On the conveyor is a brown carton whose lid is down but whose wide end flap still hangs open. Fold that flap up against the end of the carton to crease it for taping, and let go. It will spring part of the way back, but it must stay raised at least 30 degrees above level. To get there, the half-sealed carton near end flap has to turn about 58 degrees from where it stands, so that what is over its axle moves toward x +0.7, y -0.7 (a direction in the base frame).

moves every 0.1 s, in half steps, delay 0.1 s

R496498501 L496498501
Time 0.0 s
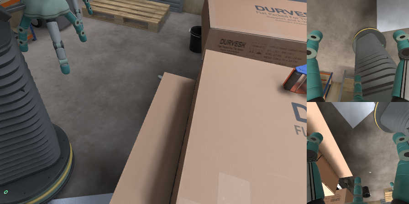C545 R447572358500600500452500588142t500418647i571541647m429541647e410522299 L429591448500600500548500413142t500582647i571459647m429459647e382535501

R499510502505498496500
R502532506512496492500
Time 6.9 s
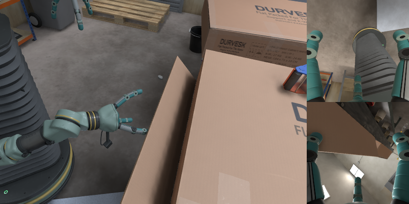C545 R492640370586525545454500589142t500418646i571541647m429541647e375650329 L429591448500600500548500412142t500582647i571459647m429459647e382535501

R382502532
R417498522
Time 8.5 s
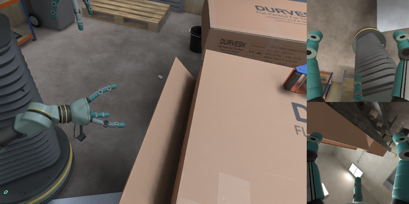C545 R474640375586525545454500589142t500418646i571541647m429541647e361652331 L429591448500600500548500412142t500582647i571459647m429459647e382535500

hold
hold
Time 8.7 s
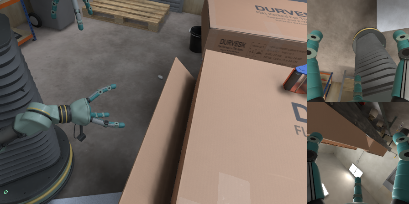C545 R474640375586525545454500589142t500418646i571541647m429541647e360652331 L429591448500600500548500412142t500582647i571459647m429459647e382535500

hold
hold
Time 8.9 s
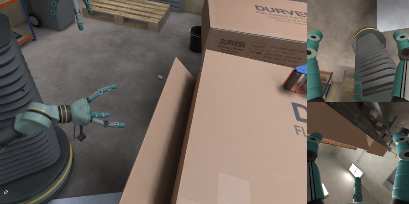C545 R474640375586525545454500589142t500418646i571541647m429541647e360652331 L429591448500600500548500412142t500582647i571459647m429459647e382535500

hold
hold
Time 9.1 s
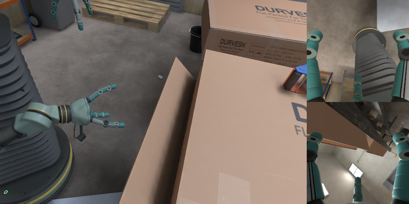C545 R474640375586525545454500589142t500418646i571541647m429541647e360652331 L429591448500600500548500412142t500582647i571459647m429459647e382535500

done
